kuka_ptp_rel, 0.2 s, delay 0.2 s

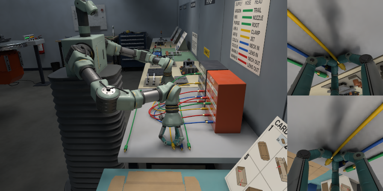R joints 56 53 -62 88 93 -117 64, 513 -448 0, 4 -30 -95, 100 9 1, 5, tips 0 -17 132, 2 3 130, -10 7 131. L joints 66 37 -78 95 104 -127 95, 513 268 1, 3 30 -95, -99 10 0, 4, tips 0 16 132, 1 -3 130, -9 -7 130. Torso joints 394. Camera 464 -1283 553, -8 93 -35, 100 7 -5

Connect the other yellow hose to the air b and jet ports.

R: PTP_REL {A1 2.05, A2 -0.26, A3 -1.96, A4 2.13, A5 1.30, A6 -4.65, A7 4.47}
R: GRIP(3.9)
L: PTP_REL {A1 3.06, A2 -1.00, A3 -3.34, A4 0.87, A5 3.14, A6 -3.47, A7 4.68}
L: GRIP(3.9)
